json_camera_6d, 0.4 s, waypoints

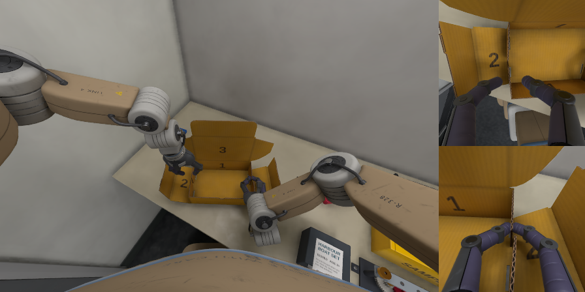R 131 134 663, 1 -45 89, 100 2 0, 0, tips 0 -7 145, 0 6 146. L -112 96 583, 9 53 84, 100 -4 -8, 28, tips 0 23 145, 0 -22 146. Base. Head 0 52. Camera 660, 0 -62 -79
{"right": {"position": [0.131, 0.134, 0.663], "rotation": [0.013, -0.892, -0.452, 1.000, 0.016, -0.003], "gripper": 0.000, "thumb": [0.000, -0.007, 0.145], "index": [0.000, 0.006, 0.146]}, "left": {"position": [-0.112, 0.096, 0.583], "rotation": [0.009, -0.848, 0.530, 0.996, -0.039, -0.078], "gripper": 0.028, "thumb": [0.000, 0.023, 0.145], "index": [0.000, -0.022, 0.146]}, "base": [0.000, 0.000, 0.000], "head": [0.001, 0.901]}

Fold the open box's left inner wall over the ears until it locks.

{"right": {"position": [0.132, 0.137, 0.666], "rotation": [0.010, -0.877, -0.481, 1.000, 0.016, -0.009], "gripper": 0.000, "thumb": [0.000, 0.016, 0.131], "index": [0.000, -0.028, 0.122]}, "left": {"position": [-0.182, 0.067, 0.584], "rotation": [-0.043, -0.877, 0.478, 0.948, -0.186, -0.257], "gripper": 0.044, "thumb": [0.000, 0.030, 0.145], "index": [0.000, -0.030, 0.146]}, "base": [0.000, 0.000, 0.000], "head": [0.001, 0.901]}
